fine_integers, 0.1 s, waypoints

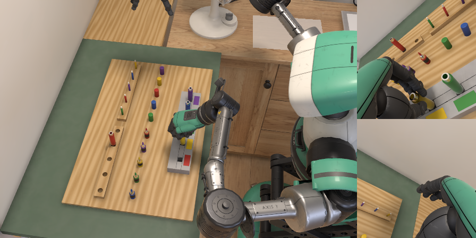R 624 -293 340, 0 1 -100, 99 -13 0, 96, tips 15 -12 123, 21 106 124, 4 106 125, -13 107 122, -28 104 102. L 485 -17 85, 7 0 -100, -100 -1 -7, 7, tips 15 -35 124, 24 -54 125, 6 -59 125, -11 -42 56, -22 -42 51. Base. Camera 387 698 1121, 9 -59 -80, -99 -15 0
62395,-29300,33981,-23559,-20670,-83,9600,1495,-1204,12306,2111,10566,12424,394,10634,12532,-1255,10670,12162,-2815,10437,10222,48476,-1702,8541,-21990,21688,-755,671,1527,-3459,12418,2403,-5363,12526,572,-5897,12519,-1052,-4246,5615,-2189,-4169,5101,0,0,0

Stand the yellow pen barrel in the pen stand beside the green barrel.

62415,-29300,33911,-23486,-20779,-108,9600,1492,-1200,12307,2112,10562,12425,393,10631,12533,-1256,10666,12164,-2815,10434,10224,48508,-1684,8640,-21940,21640,-961,0,1488,-3744,12414,2399,-5248,12522,572,-5697,12519,-1073,-4271,5579,-2125,-4098,5126,21,6,-2
